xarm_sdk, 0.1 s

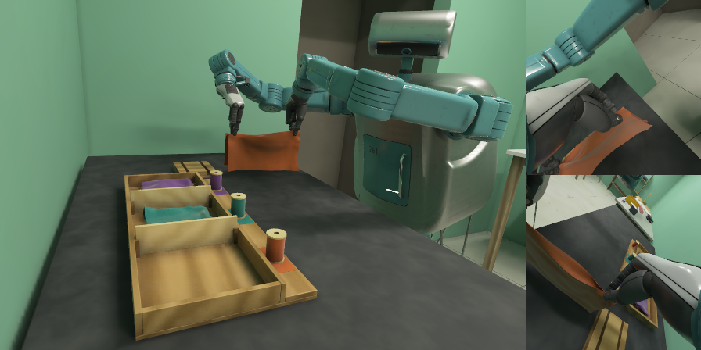R 595 -186 938, 1 0 -100, 3 100 0, 0, tips 15 40 125, 16 52 126, 7 45 63. L 394 -178 937, 0 0 -100, 3 100 0, 0, tips 16 -43 123, 17 -58 124, 7 -45 63. Base. Camera 906 748 1087, -39 -88 -28, -92 39 7
right.set_servo_cartesian([595.0, -185.9, 937.7, -179.9, 0.4, 178.1])
right.set_gripper_position(0)
right.move_thumb(15.0, 39.5, 125.0)
right.move_index(16.4, 52.3, 125.9)
right.move_middle(6.5, 45.0, 62.8)
left.set_servo_cartesian([393.7, -177.7, 936.8, 179.7, 0.3, 178.0])
left.set_gripper_position(0)
left.move_thumb(16.0, -43.1, 122.5)
left.move_index(16.6, -58.1, 123.8)
left.move_middle(6.9, -44.7, 62.6)
base.move(0.0, 0.0, 0.0)

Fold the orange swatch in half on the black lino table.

right.set_servo_cartesian([595.8, -176.0, 930.7, -179.9, 0.4, 178.1])
right.set_gripper_position(3)
right.move_thumb(16.2, 52.2, 120.9)
right.move_index(18.4, 39.2, 121.0)
right.move_middle(6.5, 45.0, 62.7)
left.set_servo_cartesian([393.5, -167.7, 929.8, 179.7, 0.3, 178.0])
left.move_thumb(16.1, -48.2, 120.6)
left.move_index(17.0, -53.2, 122.7)
left.move_middle(6.8, -44.8, 62.5)
base.move(0.2, 0.0, 0.0)
